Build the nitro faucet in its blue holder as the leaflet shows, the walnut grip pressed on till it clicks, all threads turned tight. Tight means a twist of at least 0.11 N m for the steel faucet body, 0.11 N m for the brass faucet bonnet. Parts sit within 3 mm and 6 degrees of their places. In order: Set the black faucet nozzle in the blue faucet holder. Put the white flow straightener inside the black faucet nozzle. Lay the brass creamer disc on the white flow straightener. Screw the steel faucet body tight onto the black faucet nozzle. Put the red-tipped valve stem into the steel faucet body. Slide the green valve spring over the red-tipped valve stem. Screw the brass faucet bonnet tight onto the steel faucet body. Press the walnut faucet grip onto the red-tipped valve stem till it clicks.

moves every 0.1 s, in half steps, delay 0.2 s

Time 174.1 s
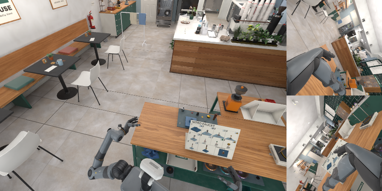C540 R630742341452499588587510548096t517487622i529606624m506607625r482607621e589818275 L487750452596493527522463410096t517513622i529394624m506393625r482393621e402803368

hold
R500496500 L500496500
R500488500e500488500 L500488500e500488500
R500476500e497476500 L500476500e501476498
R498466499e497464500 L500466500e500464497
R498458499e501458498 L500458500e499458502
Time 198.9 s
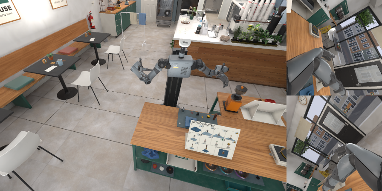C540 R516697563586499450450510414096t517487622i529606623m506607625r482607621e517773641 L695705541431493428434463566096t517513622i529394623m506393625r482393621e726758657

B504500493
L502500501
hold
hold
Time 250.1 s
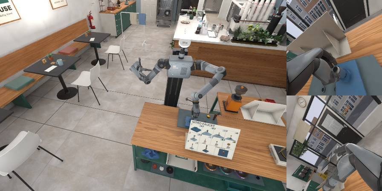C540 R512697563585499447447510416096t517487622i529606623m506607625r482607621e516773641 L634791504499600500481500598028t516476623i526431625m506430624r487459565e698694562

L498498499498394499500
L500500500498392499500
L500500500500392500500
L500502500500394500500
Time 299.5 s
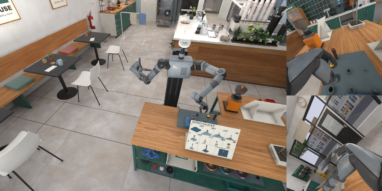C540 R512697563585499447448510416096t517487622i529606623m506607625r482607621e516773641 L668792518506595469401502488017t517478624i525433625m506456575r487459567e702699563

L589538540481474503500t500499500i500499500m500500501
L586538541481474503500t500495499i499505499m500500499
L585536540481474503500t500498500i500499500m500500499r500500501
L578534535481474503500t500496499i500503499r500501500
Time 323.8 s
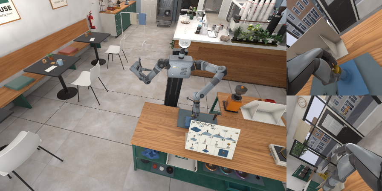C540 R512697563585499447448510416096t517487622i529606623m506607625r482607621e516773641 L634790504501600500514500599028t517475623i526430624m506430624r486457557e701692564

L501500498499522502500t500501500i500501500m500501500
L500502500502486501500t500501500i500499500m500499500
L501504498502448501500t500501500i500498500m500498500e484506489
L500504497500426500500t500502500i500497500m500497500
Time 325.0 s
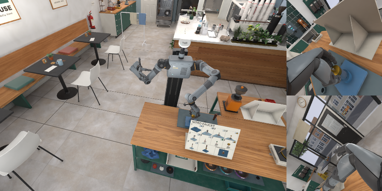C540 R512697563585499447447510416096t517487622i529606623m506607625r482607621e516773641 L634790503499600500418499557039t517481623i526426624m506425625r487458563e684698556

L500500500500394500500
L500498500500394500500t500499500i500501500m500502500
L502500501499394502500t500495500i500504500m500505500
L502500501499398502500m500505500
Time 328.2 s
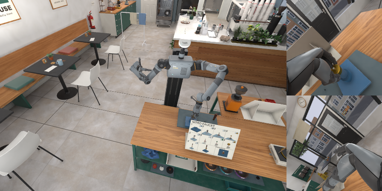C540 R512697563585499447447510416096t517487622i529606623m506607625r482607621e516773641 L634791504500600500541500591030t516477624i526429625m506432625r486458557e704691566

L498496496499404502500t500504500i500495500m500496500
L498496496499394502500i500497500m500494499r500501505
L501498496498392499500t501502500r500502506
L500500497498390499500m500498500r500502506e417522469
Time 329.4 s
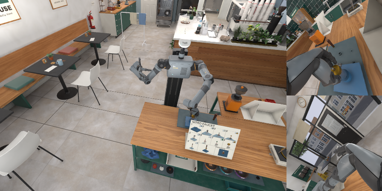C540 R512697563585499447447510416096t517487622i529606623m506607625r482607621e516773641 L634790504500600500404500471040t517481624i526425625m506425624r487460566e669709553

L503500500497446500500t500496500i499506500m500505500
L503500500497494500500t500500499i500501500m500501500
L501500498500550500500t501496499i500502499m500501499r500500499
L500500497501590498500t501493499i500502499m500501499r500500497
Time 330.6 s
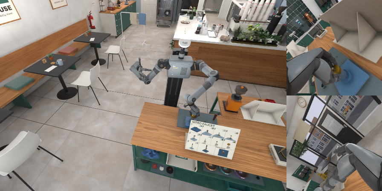C540 R512697563585499447448510416096t517487622i529606623m506607625r482607621e516773641 L634790503500600500421500561029t517476623i526431624m506431624r487460560e680700555

L500500503500606500500
L500502500500602500500r500499499e563484532
L500502500500588500500
L500502503500574500500e528486519
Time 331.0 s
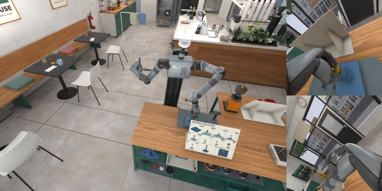C540 R512697563585499447448510415096t517487622i529606623m506607625r482607621e516773641 L634791504500600500491500600029t517476623i526431624m506431624r487459557e696693561

L502502501500564500500
L501500498500538500500
hold
Lt500494499i500503500m500502500r500499500
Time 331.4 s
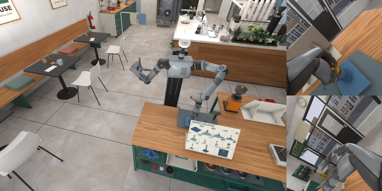C540 R512697563585499447447510416096t517487622i529606623m506607625r482607621e516773641 L634791504501600500543500590028t517476623i526431624m506431624r487458557e704690566

Lt500495499i500502500r500500501
Lt500497500
Lt500499500i500501500m500501500r500501500
L500502500502492501500t500501500i500500499m500500499r500500499
L500502500502464501500t500501500i500499500m500499500e495508494
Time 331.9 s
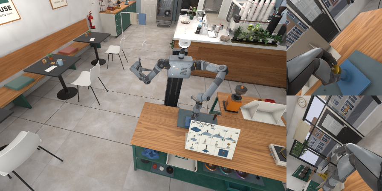C540 R512697563585499447447510416096t517487622i529606623m506607625r482607621e516773641 L634791504500600500545500589029t516476624i526431625m506431625r487458558e704691566

L500502500500436500500t500502500i500498500m500498500
L498498499500418500500t500502500i500497500m500497500
L498496496500404500500t500504500i500496500m500496500
L500498497498396499500r500501502e426510466
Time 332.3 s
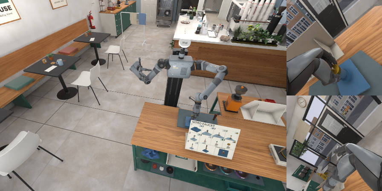C540 R512697563585499447447510416096t517487622i529606623m506607625r482607621e516773641 L634791504500600501520499598032t516478624i526429625m506429625r487458557e703692565

L500498497498392499500r500501505
L500498500498392499500r500502506
L499500502500392500500r500501506
L499500502500392500500r500500505
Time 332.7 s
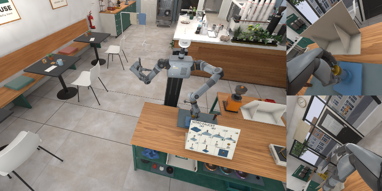C540 R512697563585499447447510416096t517487622i529606623m506607625r482607621e516773641 L634790503499600500447500585039t516481624i526426625m506426625r487459559e689695558

L499500502500392500500t501500500r500500503
L500500500500394500500r500500502
L502500501500394500500
L502500501499394502500t500495500i500504500m500504500
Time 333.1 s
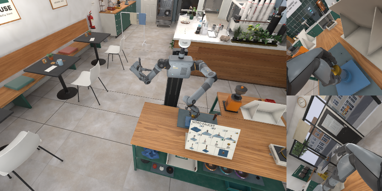C540 R512697563585499447447510416096t517487622i529606623m506607625r482607621e516773641 L634790504500600500402500518040t516482624i526426625m506425625r487460566e674704554

L502500501499394502500i500505500m500505500
L503500500500412500500t500495500i500505500m500505500
L503500500500456500500t500495500i500505500m500505500
L503500500498506499500t500498500i500501500m500501500
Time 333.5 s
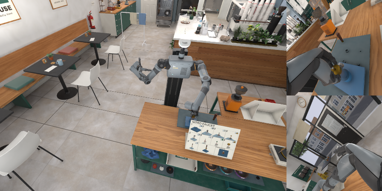C540 R512697563585499447447510416096t517487622i529606623m506607625r482607621e516773641 L634790504500600500420500441033t517478624i526429625m506429625r487460567e664716554

L501500498498560499500t501494499i500502499m500501499r500500498
L501500498500596500500t501492498i500503499m500501499r500500497
L500500500500606500500m500502499r500500497
L500500500501606498500t500492498i500505499m500505499r500500497
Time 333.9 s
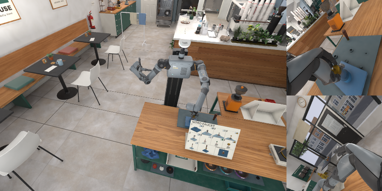C540 R512697563585499447447510416096t517487622i529606623m506607625r482607621e516773641 L634791504500600500419500441029t517477624i526431625m506431625r487460566e663716554

L501498498501606498500t500493499r500500497
L500498500501606498500r500500497
L500500500500606500500m500504499r500500497
L500500500500606500500
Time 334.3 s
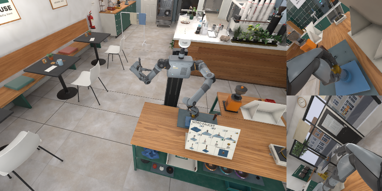C540 R512697563585499447447510416096t517487622i529606623m506607625r482607621e516773641 L634791503500600500402500519028t517476623i526431624m506432624r487460562e674704554

L499500502501606498500r500499497
L499500502501606498500e570468529
L500502503500606500500
L500502503500600500500t500492498r500499499
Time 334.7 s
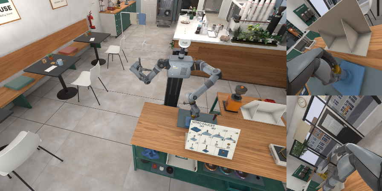C540 R512697563585499447448510416096t517487622i529606623m506607625r482607621e516773641 L634791503500600500447500585028t517476624i525431624m506432624r487459559e689696558

L502502501500584500500
L502502501502572501500e526488518
L500502500502560501500t500495499i500503499m500502499
L500502497499530502500t500499500i500501500m500501500
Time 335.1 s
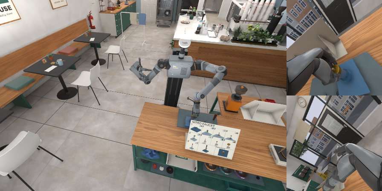C540 R512697563585499447448510416096t517487622i529606623m506607625r482607621e516773641 L634791504501600500518500598028t517476623i526431624m506432625r487458557e702692565

L501502498500496500500t500501500i500499500m500499500
L500502500502460501500t500501500i500499500m500499500
L498500499502432501500t500502500i500498500m500498500
L500498497500414500500t500503500i500497500m500498500
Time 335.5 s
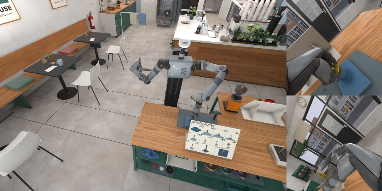C540 R512697563585499447447510416096t517487622i529606623m506607625r482607621e516773641 L634791504500600500541500591030t517477623i526430624m506431625r487458557e704691566

L500498497500400500500t500504500i500496500m500496500
L500498497500394500500m500496500r500501501
L500498497498392499500r500501505
L498500499498390499500r500501505
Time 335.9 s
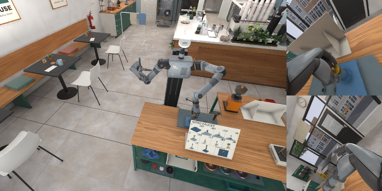C540 R512697563585499447447510416096t517487622i529606623m506607625r482607621e516773641 L634791504499600501472499596038t517481623i526426624m506427625r487458557e692694560

L499500502500390500500r500501506
L500500503500392500500r500501505
L500500500500392500500r500500504
L500500500500392500500
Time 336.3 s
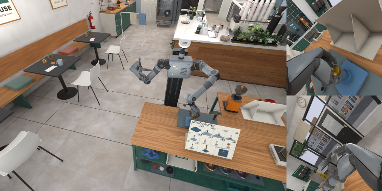C540 R512697563585499447447510416096t517487622i529606623m506607625r482607621e516773641 L634791503500600500415500553040t517482623i526425624m506425625r487459562e680699555

L500500503499394502500
L500500503499394502500t500495500i500504500m500505500r500500501
L502500501499394502500
L503500500500420500500i500504500m500505500
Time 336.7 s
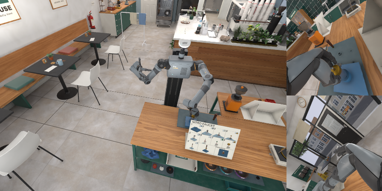C540 R512697563585499447447510416096t517487622i529606623m506607625r482607621e516773641 L634791504500600500404500473040t517482623i526425624m506425625r487459566e668711553

L504500498500464500500t500496500i500504500m500505500
L503500500t500501500i500504500
Lt501499500i500501500m500501500
Lt501494499i500501500m500501499r500500498
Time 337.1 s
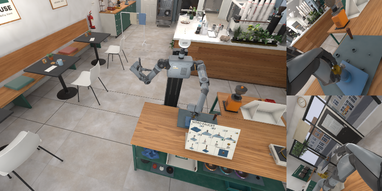C540 R512697563585499447447510416096t517487622i529606623m506607625r482607621e516773641 L634791504500600500433500425031t516478624i526430625m506431625r487460567e661719554

L501500498500502500500t501490498i500501499m500502498r500500497
Lt501492498i500502499r500500497
Lt501492499i500504499m500504499r500500497
L500500500500502500500t501493499i500505499m500505499r500500497
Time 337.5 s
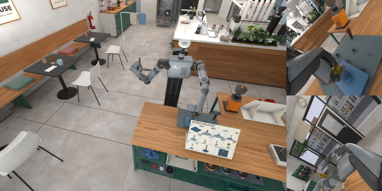C540 R512697563585499447447510416096t517487622i529606623m506607625r482607621e516773641 L634791504500600500433500426029t516477623i526430625m506432624r487459565e662719554

L500500500500536500500r500500497
L500500500500580500500r500500497
L500500500501602498500
L500500500500606497500r500499497
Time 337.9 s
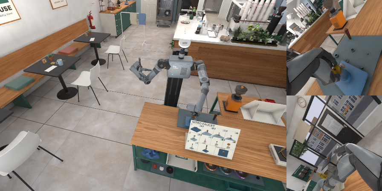C540 R512697563585499447447510416096t517487622i529606623m506607625r482607621e516773641 L634791504500600500425500434028t517476623i526430624m506433624r487459561e663717554

L498500499500606500500
L498500499501608498500
L500500500501606498500t500492499r500499499
L500500500501606498500
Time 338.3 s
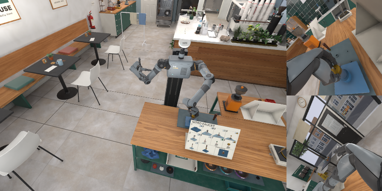C540 R512697563585499447447510416096t517487622i529606623m506607625r482607621e516773641 L634791504500600500400500508028t517476623i526430624m506433624r487459558e673706554

L500500500501606498500e566456521
L500502503500606500500
L500502503500606500500
L500502503501604498500
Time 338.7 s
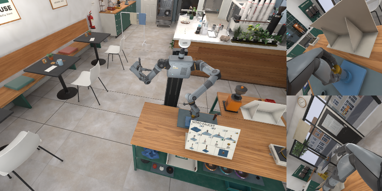C540 R512697563585499447448510416096t517487622i529606623m506607625r482607621e516773641 L634791503500600500438500579028t517476624i526431624m506433624r486458557e686696557

L500502500500592500500
L499502502502578501500e536490522
L499504502502570501500t500493499i500504500m500503500
L498502499500546500500t500497500i500502500m500501500e511496508
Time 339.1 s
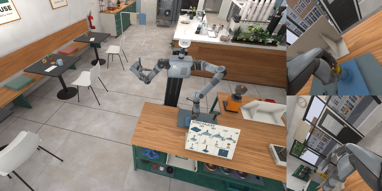C540 R513697563585499447448510416096t517487622i529606623m506607625r482607621e516773641 L634791504501600500511500599028t517476624i526431624m506433624r486458557e701692564

Lt500501500i500500499m500500499
L500504500502476501500t500501500i500499500m500499500e498506496
L500502500502442501500t500502500i500498500m500498500
L498500499499422502500t500502500i500497500m500498500
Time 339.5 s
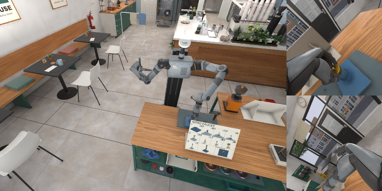C540 R512697563585499447447510416096t517487622i529606623m506607625r482607621e516773641 L634791504501600500544500590030t516477624i526430624m506432625r486458557e704690566

L498498496499406502500t500504500i500496500m500497500
L498498496500396500500i500498500m500497500e431510466
L500498497500392500500m500496500r500501502
L500496497498390499500r500501505
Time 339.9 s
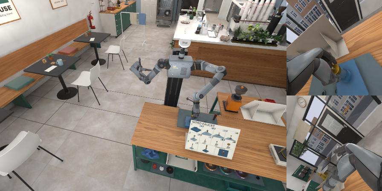C540 R512697563585499447447510416096t517487622i529606623m506607625r482607621e516773641 L634791504500600500492500600036t516480624i526427624m506429625r486458557e698693562

L501498498498390499500i500499500r500502506
L500500500500390500500r500501506
L499500502500390500500t501500500r500501505
L499500502500392500500r500500503
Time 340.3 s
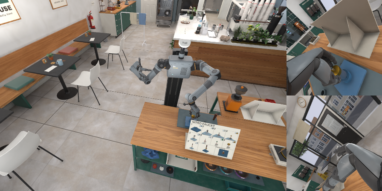C540 R512697563585499447447510416096t517487622i529606623m506607625r482607621e516773641 L634791503500600500422500562040t516482624i526426624m506425625r487459561e682698556

L499500502499394502500
L500500503499394502500t500496500i500502500m500503500r500500501
L503500502500394500500t500494500i500504500m500505500
L504500501500402500500m500505500
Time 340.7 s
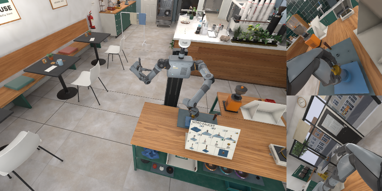C540 R512697563585499447447510416096t517487622i529606623m506607625r482607621e516773641 L634791503500600500401500484040t517482624i526425624m506425625r487460566e669709553

L503500500500442500500t500495500i500504500m500505500
L501500498500490500500t500501500i500504500m500505500
L500500500498544499500t500499499i500499500m500501499
L501500498498588499500t501494499i500500499m500501499r500500499
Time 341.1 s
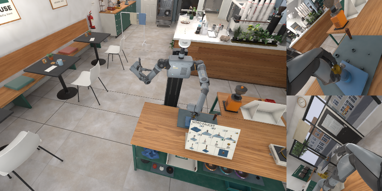C540 R512697563585499447447510416096t517487622i529606623m506607625r482607621e516773641 L634791504500600501432501426031t517477624i526429624m506430625r487460567e661719554

L500498497500604500500t501489498i500501500m500501499r500500497
L501498498501606498500i500503500
L500500500501608498500t500493498m500504499r500500497
L500500500501606498500t500494499i500505499r500500497
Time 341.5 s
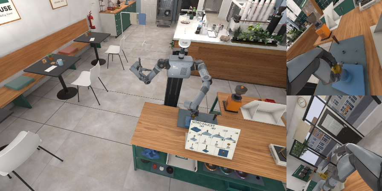C540 R512697563585499447447510416096t517487622i529606623m506607625r482607621e516773641 L634791504500600500404500472029t517475624i526429624m506431624r487460565e667711553

L500500500500606500500r500500497
L500500500500606500500r500500497
L499500502501606498500
L500500503501606498500i500503499m500503499r500499497e567464527
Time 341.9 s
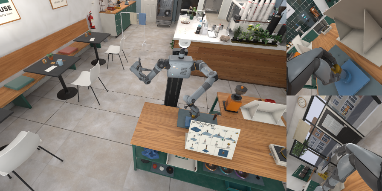C540 R512697563585499447448510416096t517487622i529606623m506607625r482607621e516773641 L634791503500600500414500551029t517475623i526429624m506431624r487460562e680700555

L500500503501606498500
L499502502500604500500
L500502500500590500500i500503500r500499499
L502502501502574501500e532490520
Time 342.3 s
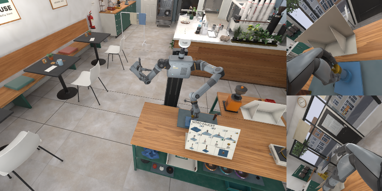C540 R512697563585499447448510416096t517487622i529606623m506607625r482607621e516773641 L634791504501600500479500598029t517476624i526429624m506432624r487459558e695693561

L500502500502566501500
L498500499500542500500
hold
Lt500495499i500502500m500502500r500499500
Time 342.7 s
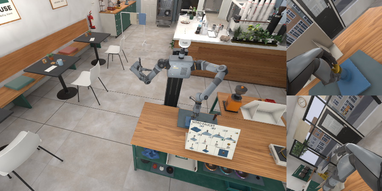C540 R512697563585499447448510416096t517487622i529606623m506607625r482607621e516773641 L634791504501600500539500592029t517475624i526429624m506431624r487458557e703691566

hold
Lr500500501
hold
Lt500497500i500501500m500501500
Lt500499500i500501500m500501500r500500499
L499502502502484501500t500501500i500499500m500499500
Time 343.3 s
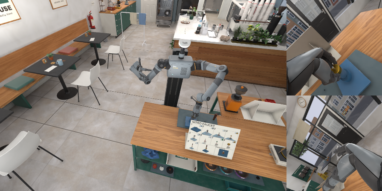C540 R512697563585499447447510416096t517487622i529606623m506607625r482607621e516773641 L634791504500600500544500590029t517476624i526429625m506431625r487458558e704691566

L499502502502452501500t500501500i500498500m500498500
L498500499500428500500t500502500i500497500m500497500
L498498496498412499500t500503500i500497500m500497500
L498496496498400499500t500504500i500497500m500496500r500500502
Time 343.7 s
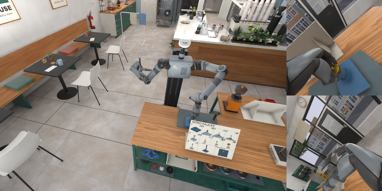C540 R513697563585499447447510416096t517487622i529606623m506607625r482607621e516773641 L634792504500600501522499598032t517477624i526427625m506429625r487458557e702691565

L500496497497394500500i500499500
L500498500499392502500r500501505
L500500500500390500500r500502506
L500500500500390500500r500501505
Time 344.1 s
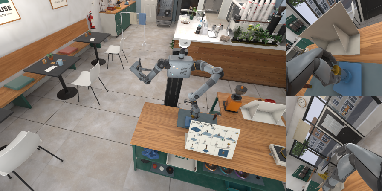C540 R512697563585499447447510416096t517487622i529606623m506607625r482607621e516773641 L634791504499600500449500586039t517481624i526425625m506425625r487458559e691694559

L499500502500392500500r500501504
L499500502500394500500
L500500500500394500500
L502500501500394500500t500498500i500502500m500502500r500500501
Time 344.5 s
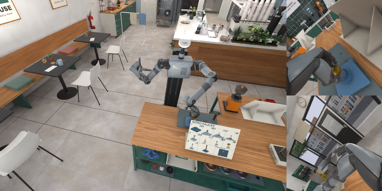C540 R512697563585499447447510416096t517487622i529606623m506607625r482607621e516773641 L634791504499600500402499520040t517481624i526425625m506425625r487460565e676703554

L502500501500394500500t500495500i499506500m500506500
L503500500499396502500t500495500
L503500500499428502500t500495500i499506500m500506500
Lt500499500i500501500m500504500
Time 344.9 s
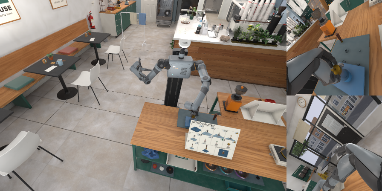C540 R512697563585499447447510416096t517487622i529606623m506607625r482607621e516773641 L634791504500600500418500442033t517478624i526429625m506428625r487460567e664714554

L503500500498530499500t501496499i500503499m500502499
L500500500498578499500t501493498i500504498m500502498r500500497
L498500499501602498500i500503499m500501499
L501500498501606498500r500500497
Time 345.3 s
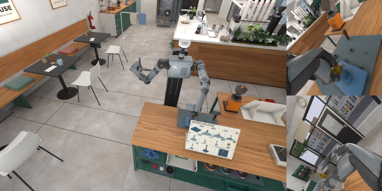C540 R512697563585499447447510416096t517487622i529606623m506607625r482607621e516773641 L634791504500600500420500439029t517477624i526431625m506432625r487460567e663717554

L501498498501606498500t500494499i500504499m500503499r500500497
L501498498501606498500t500493499i500505499r500500497
L500498500500606500500r500500497
L500498500500606500500t501493499r500500497
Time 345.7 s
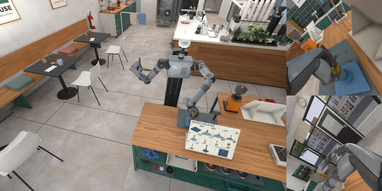C540 R512697563585499447448510416096t517487622i529606623m506607625r482607621e516773641 L634791503500600500404500526028t517476623i526431624m506432624r487460562e675704554

L499500502501606498500e566456521
L499500502501606498500r500499498
L499500502500606500500
L500502503500606500500
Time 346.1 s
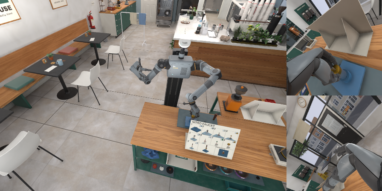C540 R512697563585499447448510416096t517487622i529606623m506607625r482607621e516773641 L634791503500600500445500583028t517476623i526431624m506432624r487460559e686696557

L502502501500594500500r500499499e557486530
L502502501500578500500
L499502502502570501500r500499499e521488515
L498500499502548501500t500497500i500502500m500501500
